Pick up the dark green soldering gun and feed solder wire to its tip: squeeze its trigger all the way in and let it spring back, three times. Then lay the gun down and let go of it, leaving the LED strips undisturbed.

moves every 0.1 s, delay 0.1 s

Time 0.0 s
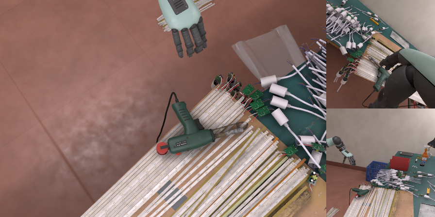C574 R517727367500600500557500418096t515488623i526605624m505606625r484606622l460602603e454701437

hold
B500502498
B500508491
B500517482
B500526472
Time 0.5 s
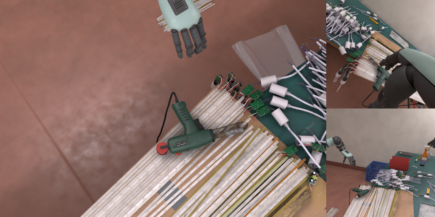C574 R517727366500600500555500416096t515488623i526605624m505606625r484606622l460602603e455701437

B501534464
B502541456
B502547450
B502552443
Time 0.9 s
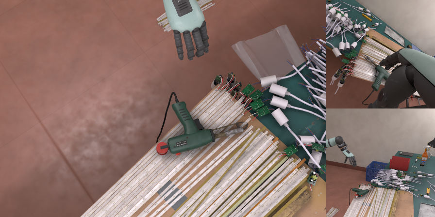C574 R519726364500600500545500410096t515488623i526605624m505606625r484606622l460602603e465701442

B503557438
B503562433
B503565430
B504567427
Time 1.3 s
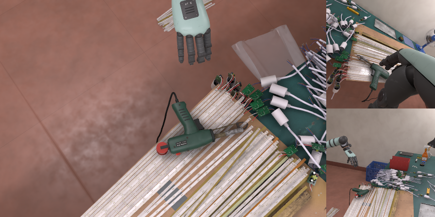C574 R522726361500600500529500404096t515488623i526605624m505606625r484606622l460602603e484701447

B505568426
B505569425
B504568426
B504566429
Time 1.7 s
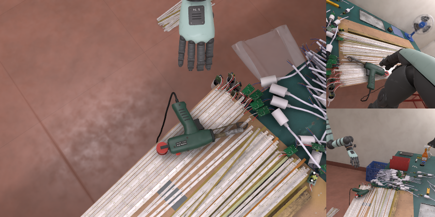C574 R526726357500600500506500400096t515488623i526605624m505606625r484606622l460602603e508701449

B504562432
B503558436
B502554442
B502549447
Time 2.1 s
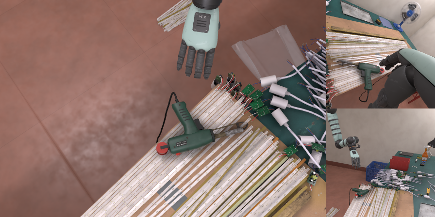C574 R528726351500600500482500402096t515488623i526605624m505606625r484606622l460602603e530701445

B502542454
B501535462
B501528470
B500519479
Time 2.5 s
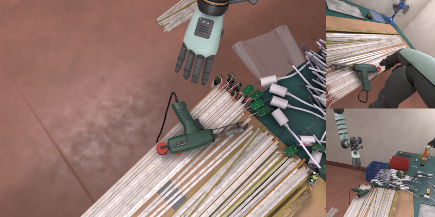C574 R528726347500600500469500405096t515488623i526605624m505606625r484606622l460602603e544701440

B500511488
hold
hold
hold
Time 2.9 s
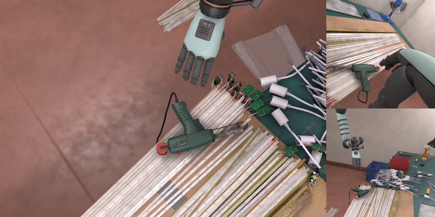C574 R528726346500600500466500406096t515488623i526605624m505606625r484606622l460602603e549701438

hold
hold
R500502497499504499500
R499504493498509498500
R499505490497512498500
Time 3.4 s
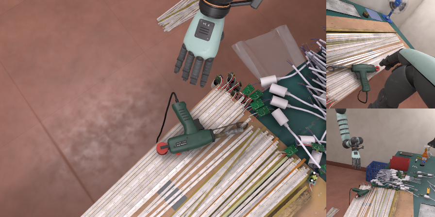C574 R528727346501600499464500407096t515488623i526605624m505606625r484606622l460602603e548701438

R498506488496514497500
R498507488495515497500
R498507488495516497500
R500507488495516497500
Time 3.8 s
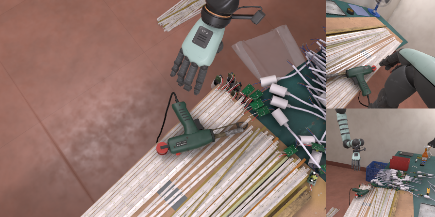C574 R527729341504600494448497415096t515488623i526605624m505606625r484606622l460602603e549700438

R499506487496515497500
R498506488496515497500
R499507487496516497500
R499508488496516497500
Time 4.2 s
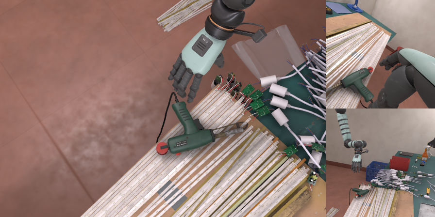C574 R527733335506599485427495432096t515488623i526605624m505606625r484606622l460602603e551699434

R499507488495515497500
R498506488495515497500
R499507488496516497500
R500506488496515497500
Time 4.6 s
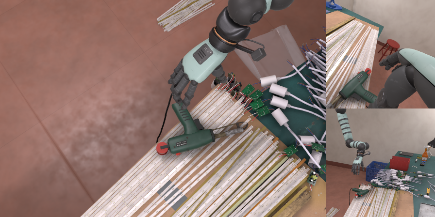C574 R526736329506597477412494452096t515488623i526605624m505606625r484606622l460602603e553696428

R500506490497513497500
R498505492498511498500
R499503493498508499500
R500502497498504499500
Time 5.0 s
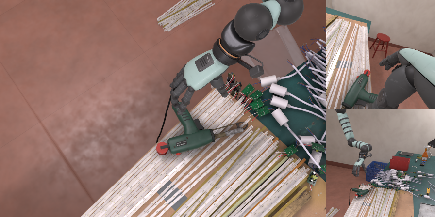C574 R526738325505596471405496470096t515488623i526605624m505606625r484606622l460602603e555692421

hold
hold
hold
hold
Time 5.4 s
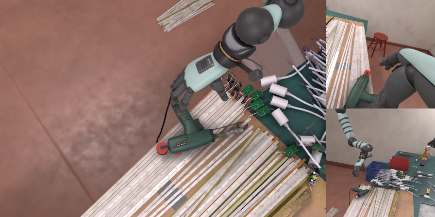C574 R525739323505595469403497475096t515488623i526605624m505606625r484606622l460602603e555691420

R500505500e501504499
R500513500e501512499
R500520500e500518499
R500525500e500520500
